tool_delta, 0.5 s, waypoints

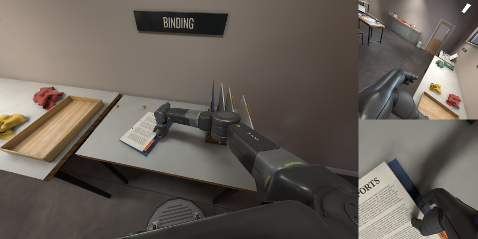R -151 636 457, -73 66 16, 65 75 -14, 5, tips 16 36 124, 25 57 125, 7 56 125, -10 40 62, -20 38 54. L -501 67 81, -42 48 77, 86 -6 50, 96, tips 15 12 123, 21 -106 124, 4 -106 125, -13 -107 122, -28 -104 102. Base. Head -10 48. Camera 1459, 0 75 67, 100 0 0

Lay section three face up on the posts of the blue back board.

R493482452485502504518t499492500i499511500m499510499r500500503l500501504 L500501499 B500500500
